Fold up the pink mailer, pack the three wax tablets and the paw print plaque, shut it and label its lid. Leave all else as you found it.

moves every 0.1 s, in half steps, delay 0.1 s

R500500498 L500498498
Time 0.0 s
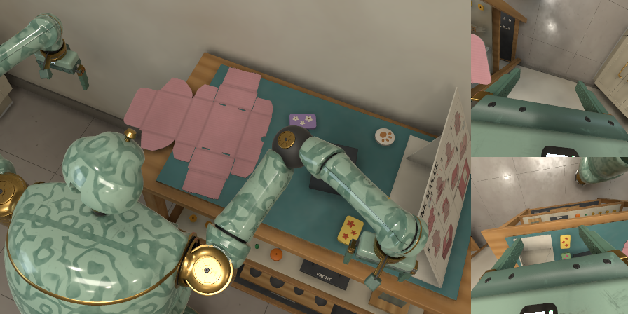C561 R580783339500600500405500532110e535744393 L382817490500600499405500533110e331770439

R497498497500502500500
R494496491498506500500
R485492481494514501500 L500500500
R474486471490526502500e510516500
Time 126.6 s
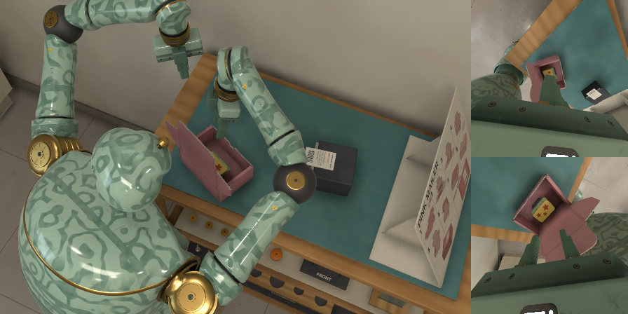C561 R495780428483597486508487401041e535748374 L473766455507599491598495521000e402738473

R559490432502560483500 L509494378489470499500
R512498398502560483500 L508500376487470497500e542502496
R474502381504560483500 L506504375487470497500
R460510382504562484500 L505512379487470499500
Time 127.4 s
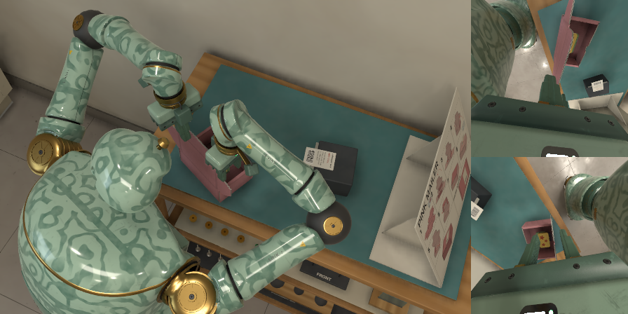C561 R500783396499600500427500432041e552755354 L475771411515597483579498561000e420741471

R495502497 L499502496
hold
hold
hold
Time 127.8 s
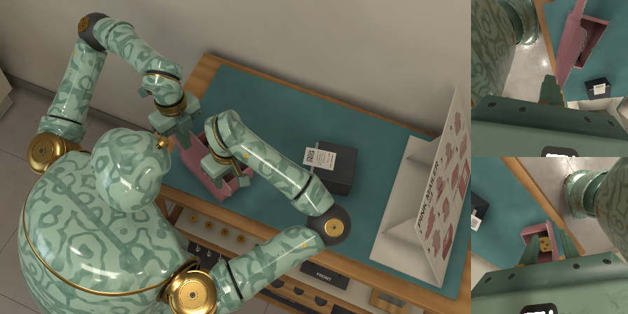C561 R499785394500600500423501436041e552758354 L475773410515597481577500563000e421743472

L500500500
R498500499 L500500502
hold
hold
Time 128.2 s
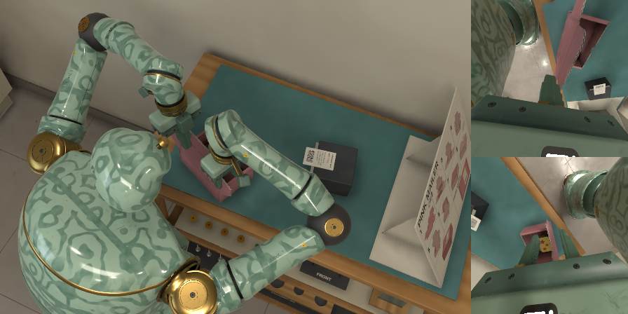C561 R498786394500600500423500436041e552758354 L475774410515597481577500563000e421743472

hold
R503534503 L507514502500498500500
R504568509 L516528508
R504574507 L517532510500498500500
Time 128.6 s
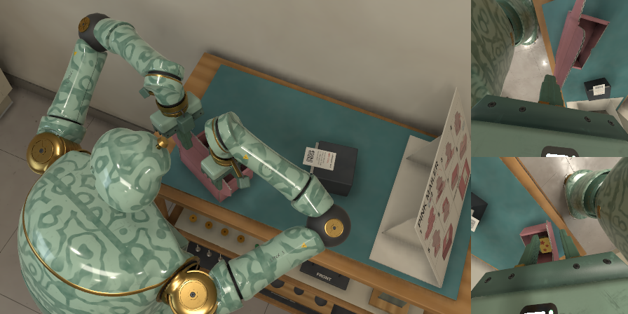C561 R499790395500600500423500436041e553760354 L476775410515597481577500564000e421743472

R500556502500498500482 L512524507
R500532498 L508512506
R500514498500500500460 L508504506
L513500511
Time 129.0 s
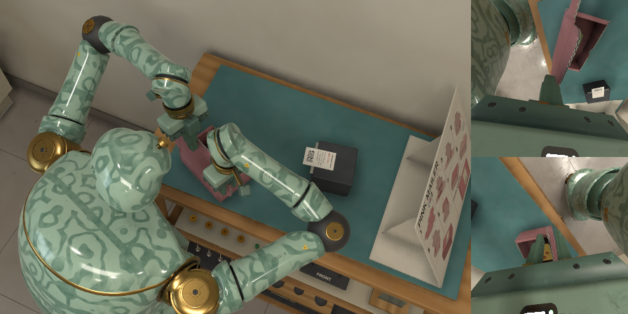C561 R499800396500600500424500435008e554768354 L479780412515597481576500564000e422747473

L519500518
L526506522
L529512526
L529522526
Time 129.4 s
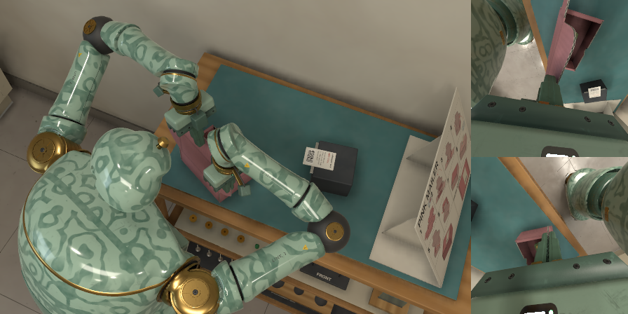C561 R499800396500600500423500436002e554768354 L483780416515597481577500564000e423747473

L526532522
L521538517
L513540511
L508538506
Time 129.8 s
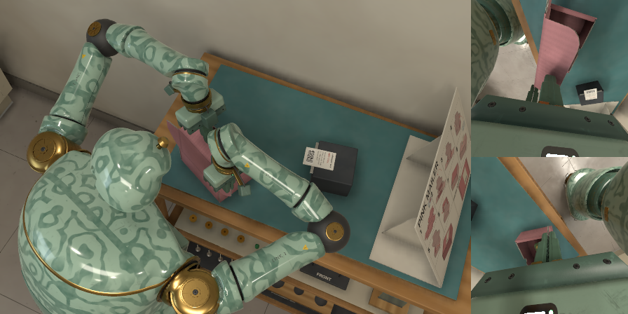C561 R499800396500600500423500436002e554769354 L489786420516597481577500564000e424750474

L502532501
L500520500
L496504499
L484468500
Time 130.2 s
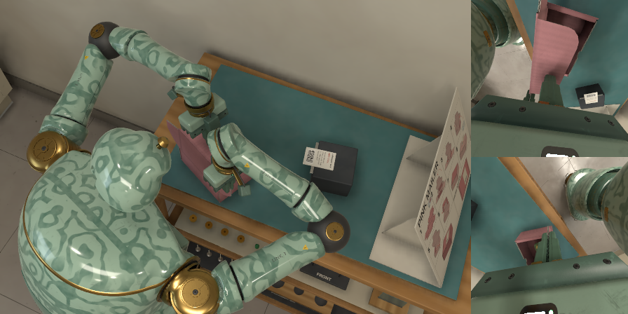C561 R499800396500600500423500436002e554769354 L489791421516597481577500564000e424753475

L464438505502500501500
L432440532508500506500
L402464562516500513500
L390494581518500516500
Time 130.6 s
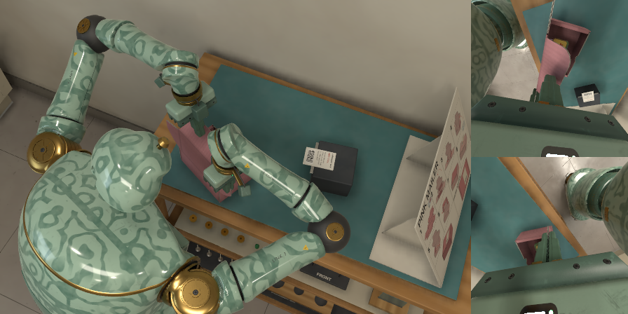C561 R499800396500600500423500436002e554769354 L480782425513598485576500564000e418748475

L395518584518500516540
L418538568516500516500
L442546549514500515500
L469532526511500510500
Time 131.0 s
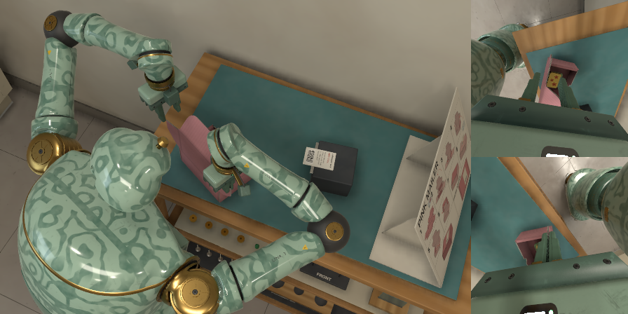C561 R499800396500600500423500436002e554769354 L461786441503600497576500564040e398747478

L488512509505500505500
hold
L500500498
hold
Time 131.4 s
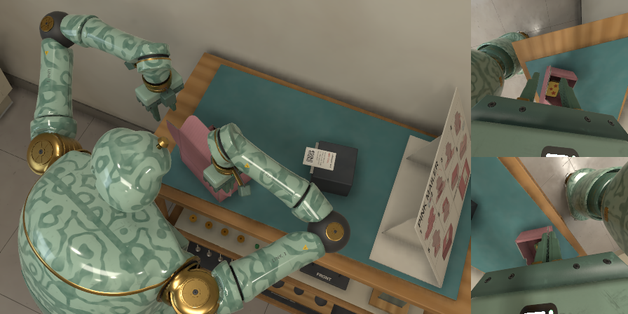C561 R499800396500600500423500436002e554769354 L458789444500600500576500565040e395748478

hold
hold
L505524497
L509550494500498500500
L507560496
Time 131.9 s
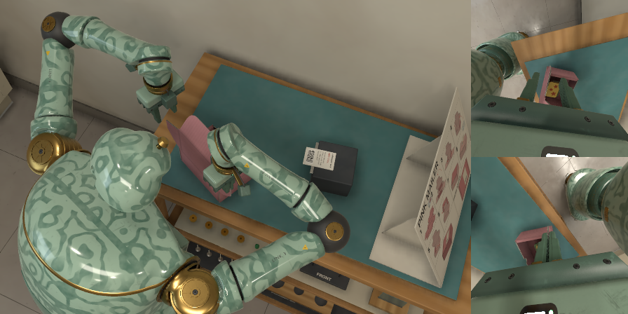C561 R499800396500600500423500436002e554769354 L459792443500600500576500565040e396749478

L501552498500500500482
L500532498
L500514498500500500477
L500502500
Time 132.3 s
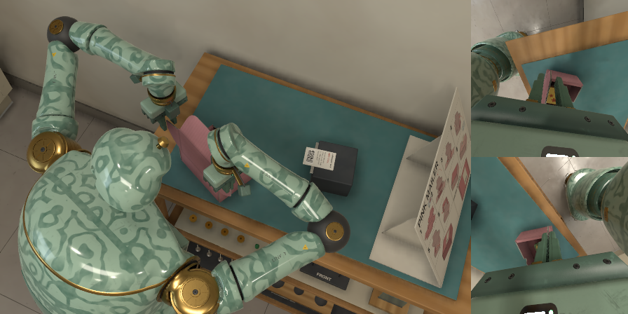C561 R499800396500600500423500436002e554769354 L460802443500600500576500565008e398754480

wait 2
R500500500500498500500
R503500503500486502500 L503500503500510500500
R508500506499472502500 L508500506500526500500
R512500514499456502500 L515500511498544500500
